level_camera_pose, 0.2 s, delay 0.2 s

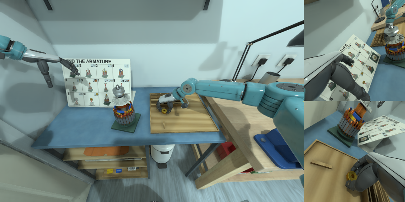R 74 458 421, 1 100 0, -92 0 39, 29, tips 15 22 124, 21 68 125, 4 65 125. L -402 235 415, 15 99 -2, -57 7 -82, 96, tips 15 12 123, 21 -106 124, 4 -106 125. Base. Head -12 42. Camera 1302, 0 67 74, 100 0 0
R519615355501600500408500539029t500500500i500500500m500500500 L399559354515599498443507418096t500500500i500500500m500500500 B500500500 E500500

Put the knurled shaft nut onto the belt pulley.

R519611355501600500408500539012t501517496i500491498m501496499
